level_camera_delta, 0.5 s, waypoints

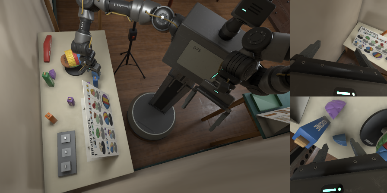R -132 1065 608, 10 99 7, -93 7 36, 71. L 302 524 168, -37 71 -61, -60 32 73, 110. Base. Camera 1955, 19 90 39, 98 -21 0

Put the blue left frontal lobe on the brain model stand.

R508558514500500500500 L500500500 B500500500
